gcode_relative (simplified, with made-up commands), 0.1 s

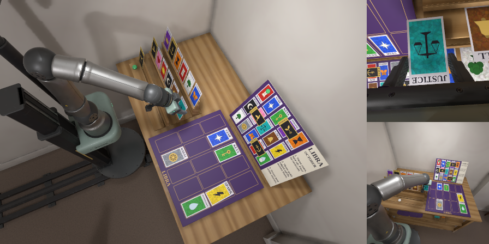R 474 -181 980, 53 -2 -85, 3 100 0, 67. Camera 301 -595 1860, 16 35 -92, 91 -41 0

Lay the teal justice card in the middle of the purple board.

G91 G1 X0.9 Y-21.6 Z-6.8 A-0.1 B3.8 C0.0 S64.9
